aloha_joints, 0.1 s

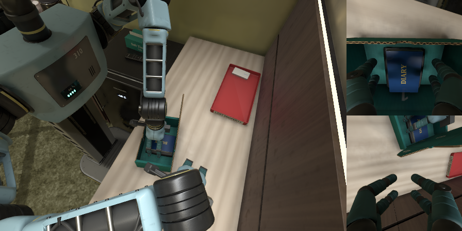R joints 96 34 -80 73 104 -92 -46, 565 -135 1079, 2 31 -95, 5 95 32, 25, tips 19 -21 131, 19 21 131, -19 21 131, -19 -21 131. L joints 131 -5 -140 104 -42 41 173, 398 2 909, 0 0 -100, -28 96 0, 103, tips 19 60 131, 19 -59 132, -19 -60 132, -19 60 131. Torso joints 693. Base. Camera 550 -237 1534, -19 50 -84, 91 42 4
[2.295, -0.088, -2.438, 1.811, -0.732, 0.720, 3.013, 0.92, 0.019, 0.060, 0.131, 0.019, -0.059, 0.132, -0.019, -0.060, 0.132, -0.019, 0.060, 0.131, 1.684, 0.596, -1.397, 1.268, 1.821, -1.600, -0.799, 0.23, 0.019, -0.021, 0.131, 0.019, 0.021, 0.131, -0.019, 0.021, 0.131, -0.019, -0.021, 0.131, 0.693, 0.000, 0.000, 0.000]

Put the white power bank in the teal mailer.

[2.380, -0.016, -2.387, 1.847, -0.699, 0.808, 2.971, 0.92, 0.019, 0.060, 0.131, 0.019, -0.060, 0.131, -0.019, -0.060, 0.132, -0.019, 0.060, 0.131, 1.684, 0.596, -1.397, 1.269, 1.821, -1.600, -0.798, 0.23, 0.019, -0.020, 0.131, 0.019, 0.020, 0.132, -0.019, 0.020, 0.132, -0.019, -0.020, 0.131, 0.693, 0.000, 0.000, 0.000]
